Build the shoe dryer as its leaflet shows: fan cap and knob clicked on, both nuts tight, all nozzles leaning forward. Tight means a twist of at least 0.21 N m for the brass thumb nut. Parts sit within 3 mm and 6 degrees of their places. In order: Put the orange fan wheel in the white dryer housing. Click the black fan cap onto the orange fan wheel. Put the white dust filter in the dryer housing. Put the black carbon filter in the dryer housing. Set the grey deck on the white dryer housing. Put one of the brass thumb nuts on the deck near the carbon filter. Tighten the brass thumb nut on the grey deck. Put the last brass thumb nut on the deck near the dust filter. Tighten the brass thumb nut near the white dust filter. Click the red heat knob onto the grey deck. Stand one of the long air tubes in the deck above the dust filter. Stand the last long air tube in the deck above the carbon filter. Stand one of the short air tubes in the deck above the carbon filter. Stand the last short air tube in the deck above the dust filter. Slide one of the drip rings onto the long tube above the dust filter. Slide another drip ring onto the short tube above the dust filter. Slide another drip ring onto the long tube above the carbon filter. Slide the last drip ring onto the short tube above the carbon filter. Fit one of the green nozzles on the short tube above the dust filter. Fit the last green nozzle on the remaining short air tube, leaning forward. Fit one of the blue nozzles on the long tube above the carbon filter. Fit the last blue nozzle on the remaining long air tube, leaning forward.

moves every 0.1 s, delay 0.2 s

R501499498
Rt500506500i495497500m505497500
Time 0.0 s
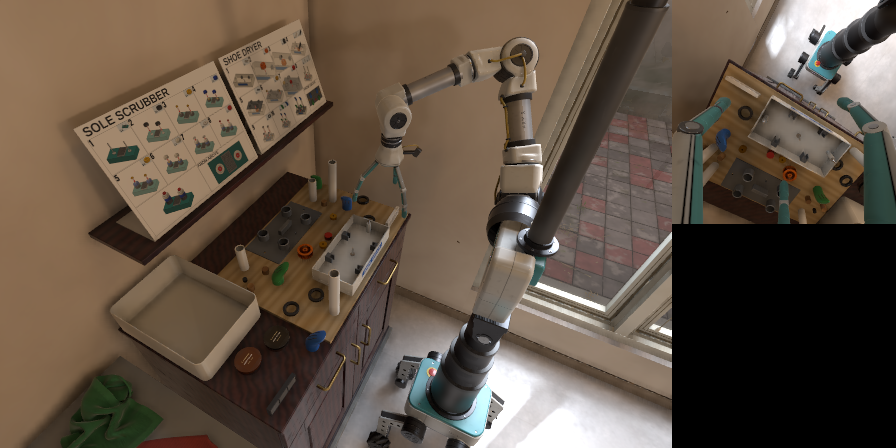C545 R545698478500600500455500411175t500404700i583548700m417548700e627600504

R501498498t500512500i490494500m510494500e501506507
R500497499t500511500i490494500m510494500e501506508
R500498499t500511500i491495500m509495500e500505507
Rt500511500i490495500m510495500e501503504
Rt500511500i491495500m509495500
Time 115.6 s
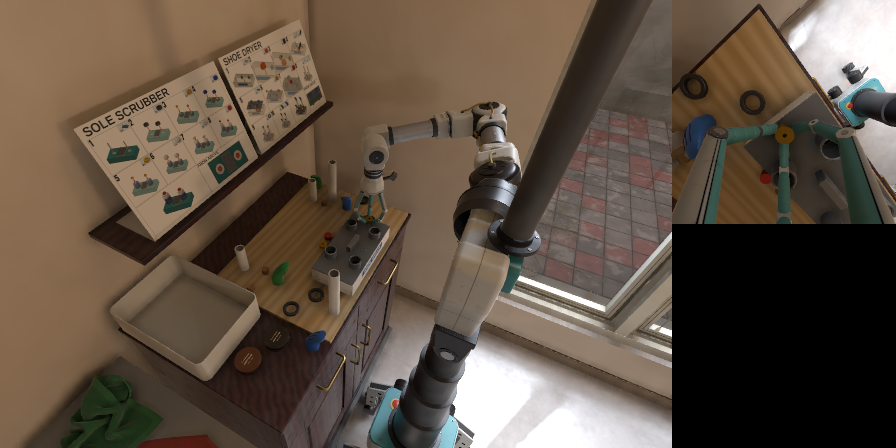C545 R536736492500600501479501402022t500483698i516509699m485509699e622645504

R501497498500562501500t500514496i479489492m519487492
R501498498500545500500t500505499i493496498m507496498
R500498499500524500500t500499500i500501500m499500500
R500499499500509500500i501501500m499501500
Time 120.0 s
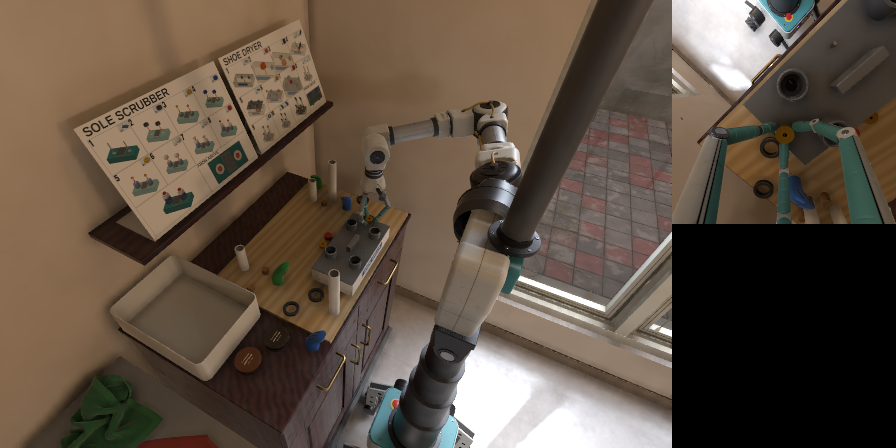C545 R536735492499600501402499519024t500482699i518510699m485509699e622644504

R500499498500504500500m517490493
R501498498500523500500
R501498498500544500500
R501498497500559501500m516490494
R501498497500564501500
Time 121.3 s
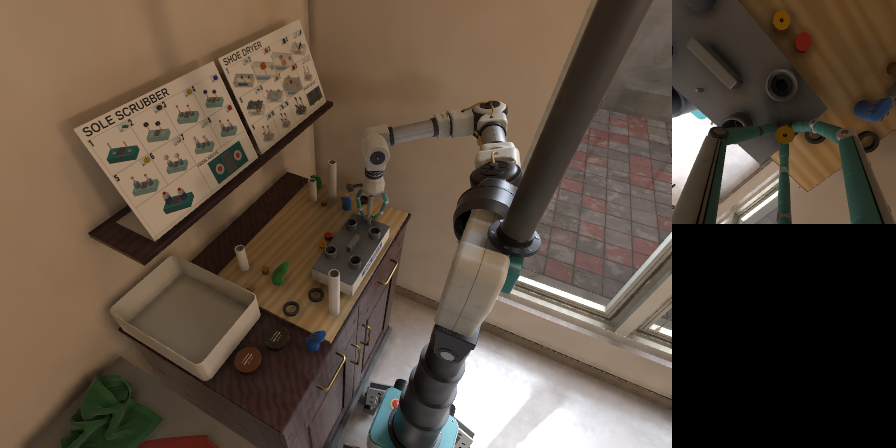C545 R536736492500600501529499596023t500483698i517510699m486509699e622644504

R500498498500565501500
R500498498500565501500
R499498498500565501500
R499498499500565501500
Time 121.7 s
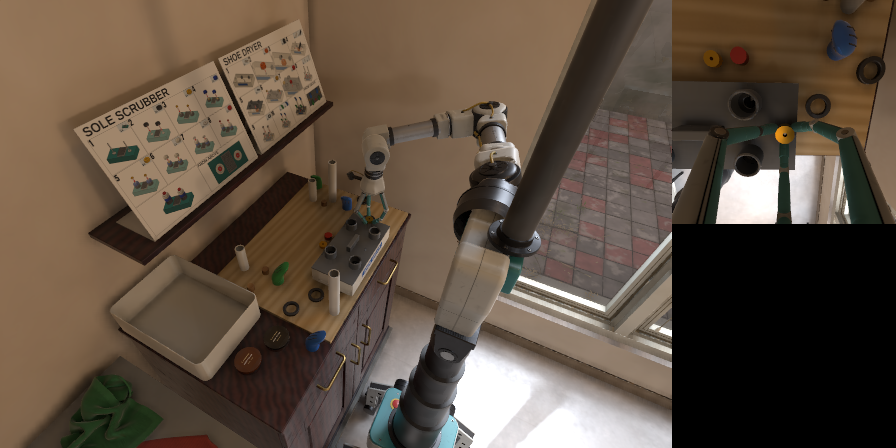C545 R536736492500600501589500545023t500483699i517510699m486509699e622645504

R500498499500565500500e500496501
R500498499500566500500
R500498499500566501500
R500498499500565501500
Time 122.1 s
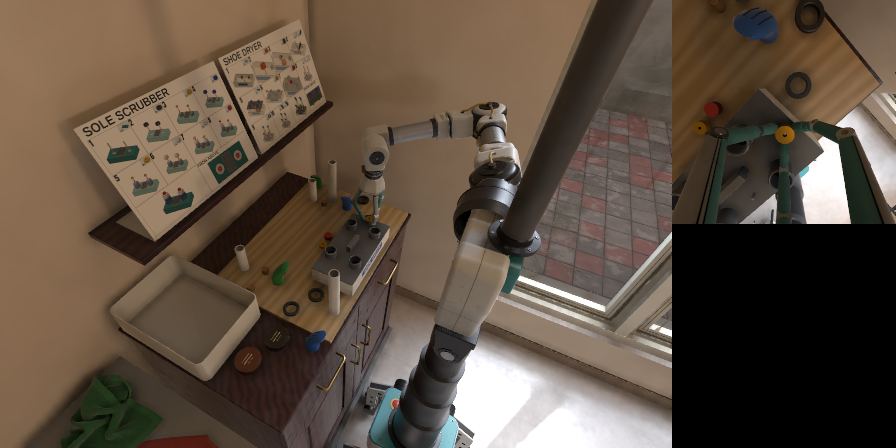C545 R536736492500600501594501466023t500483699i517509699m486509699e622645504

R501498499500565501500i481489493
R500498499500565500500
R501498499500565500500
R501498499500565501500t500514495i480489492m518489492
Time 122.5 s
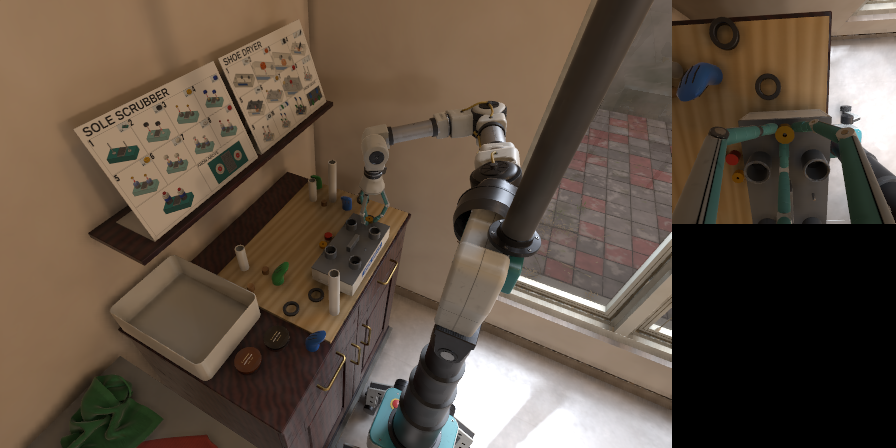C545 R535736492500600501539501408023t500483699i517510699m485509699e621644504

R501498499500565501500t500513496i481490493m516490494
R501498499500565501500m516490493
R501498499500565500500t500514495i480489492m518489492
R501498499500562500500t500510497i486492495m512492495
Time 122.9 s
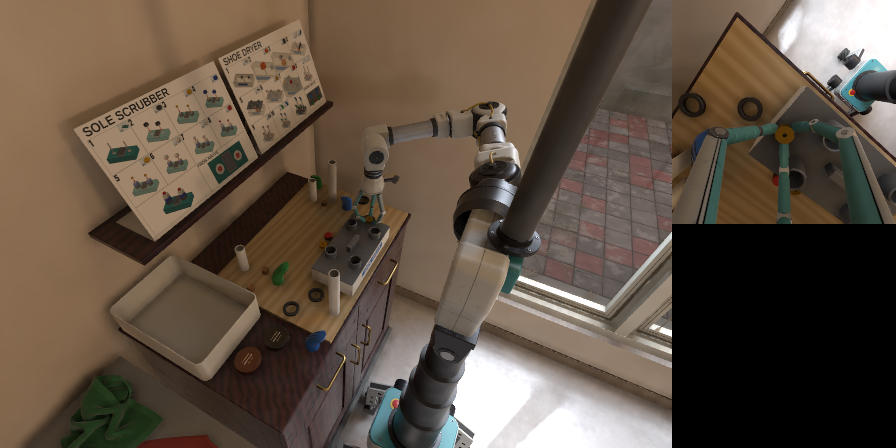C545 R536736492500600501460501409023t500483699i517509699m485509699e622645504

R501498498500545500500t500503499i495497499m504497499
R501498498500525501500t500499500i501500500m499500500
Rt500499500i501501500m499501500
Rt500499500i501501500m498501500
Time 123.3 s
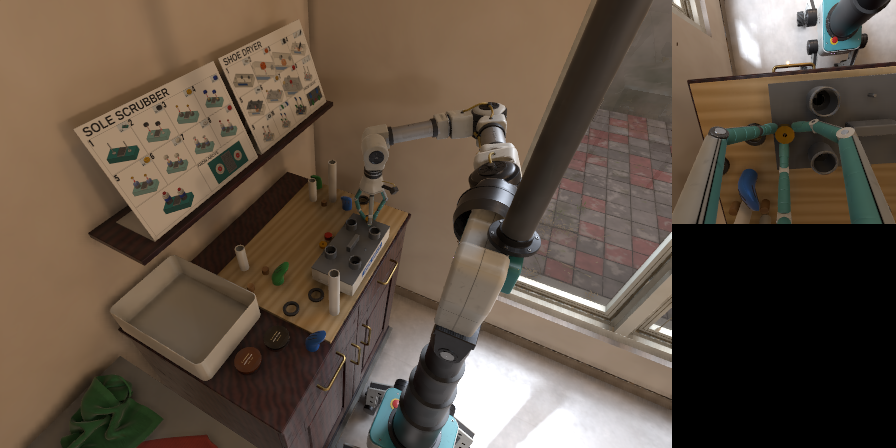C545 R536736492500600501407500463024t500482699i518510699m485509699e622645504

Rt500498500i501501500
Rt500496500i503502500m497501500
Ri502501500m497502500
R500499499500496500500t500497500i501501500m497502500
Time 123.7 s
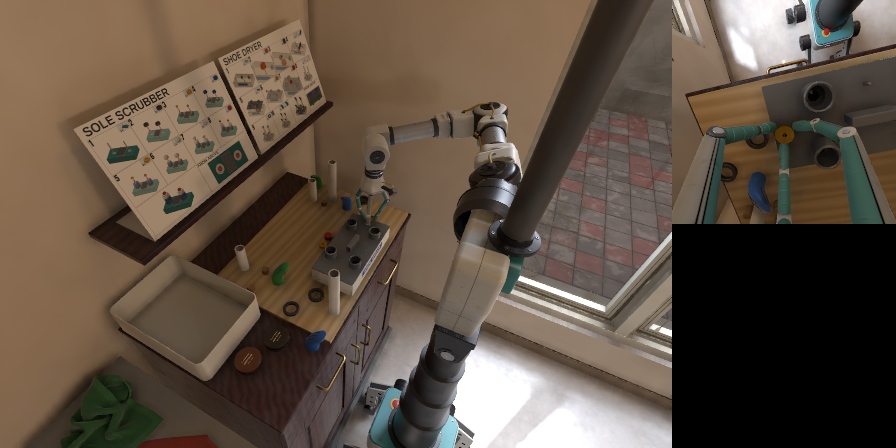C545 R536736492499600501406500467029t500480699i520511700m483510699e622645504

R500499499500478499500m498501500
R500499498501456499500
R500499498501441499500t500499501
R500499497500436500500e501496500
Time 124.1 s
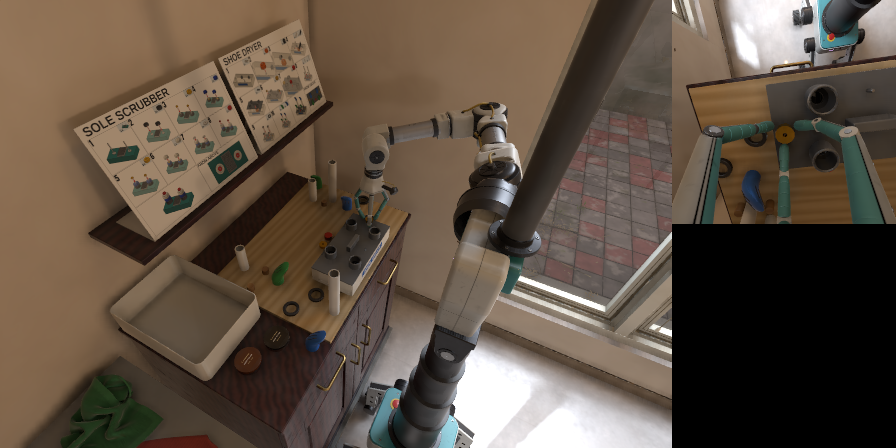C545 R536736493500600501416500445036t500476699i521512700m479512699e622645504

R500499497500435500500
R499498498500435500500
R500499498501435499500
R500499498501435499500
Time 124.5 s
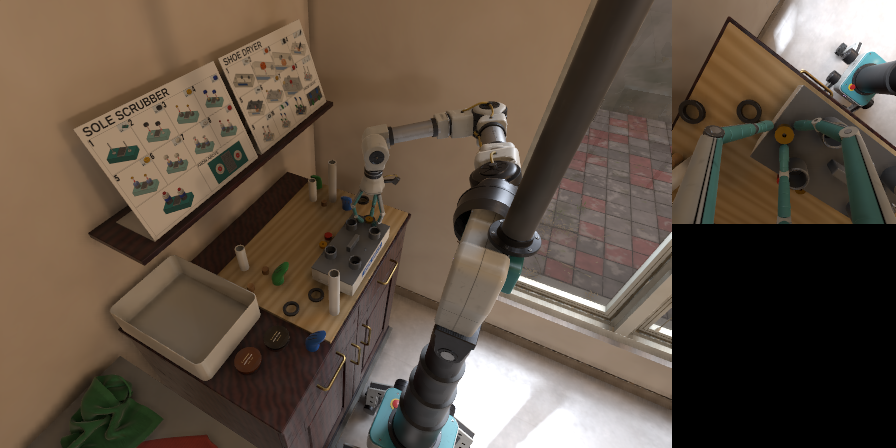C545 R535736492499600501482501402036t500475700i521512700m479512699e622645504

R500499497500435499500
R500498497500435500500
R501498498500435500500
R501498498500435500500
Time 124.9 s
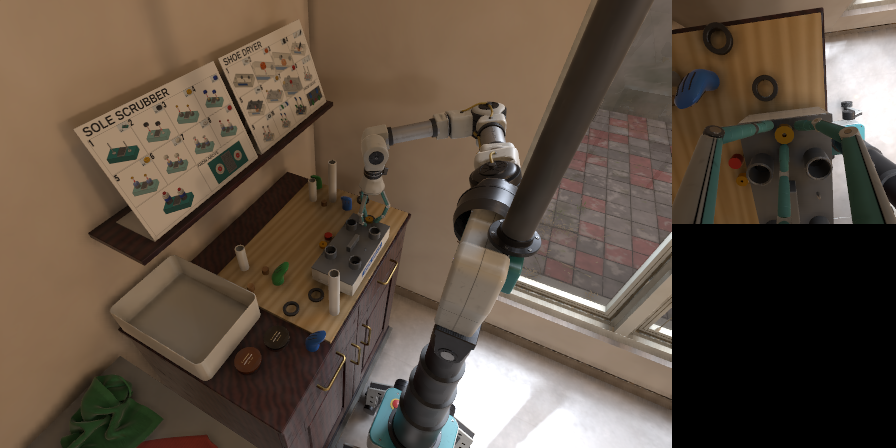C545 R535736492500600501559501419036t500475700i521512700m479512699e621645504

R501499498501435499500
R501499498501435499500
R501499498500435500500
R501499498500435500500e503495500
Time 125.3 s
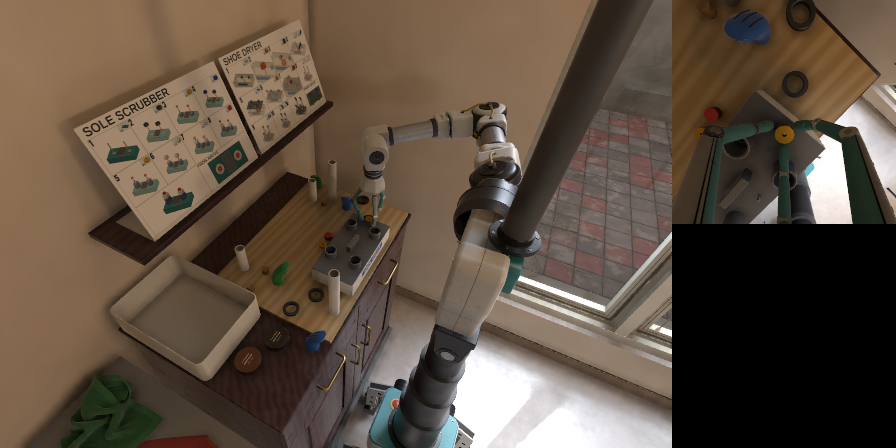C545 R536736492500600501599500488036t500475700i521512700m479512699e622645504

R501498499500435500500
R501498499500435499500
R502499499500435499500
R502499499500435499500
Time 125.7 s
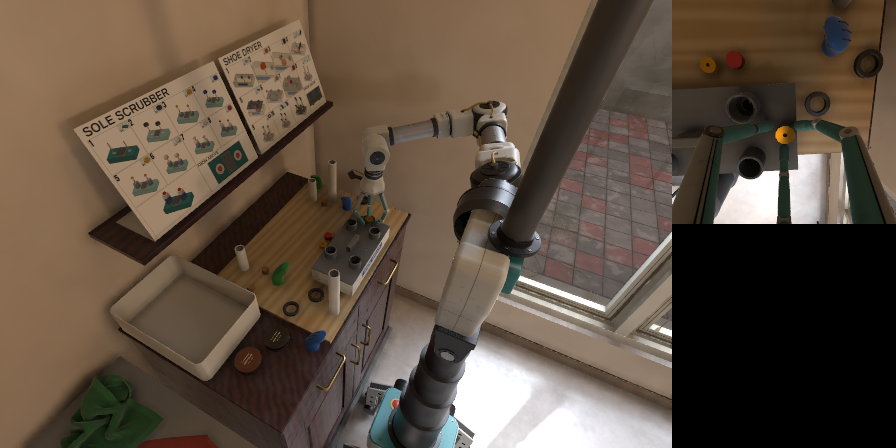C545 R536736492499600501583500556036t500475700i521512700m479512699e622644504

R501499499500435500500
R501499499500435500500
R501499499501435500500
R501498499501435499500
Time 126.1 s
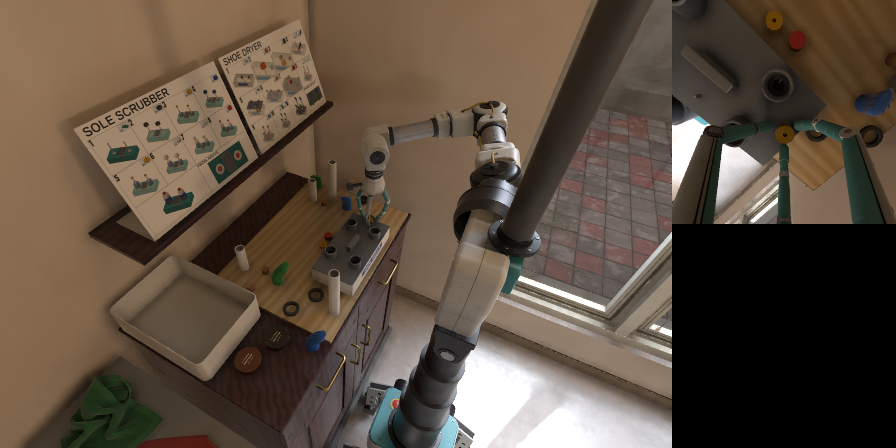C545 R536736492500600501516499599036t500475700i521512700m479512699e622644504

R500498499500435499500
R499498499500435499500
R499499499500435499500
R500499499500438500500t500504500i497499500m502499500
